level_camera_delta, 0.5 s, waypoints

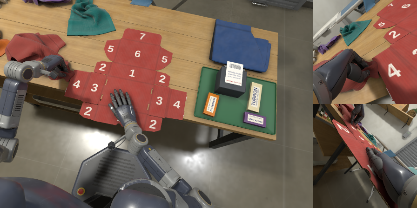R -125 884 261, -13 90 42, -40 -44 80, 28, tips 51 105 75, 27 144 97, 4 153 102, -18 145 97, -40 123 85. L -400 814 435, 10 99 1, -23 4 -97, 0, tips 16 -32 123, 21 -47 124, 4 -47 124, -13 -47 121, -27 -49 109. Base. Camera 1610, 4 95 32, 100 -5 0

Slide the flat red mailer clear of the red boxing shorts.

R505510499497501497485t500498502i500492509m499497503r500500500l500500500 L484497514499500500500t504464483i497520489m502510495r500499500l500500500 B500500500
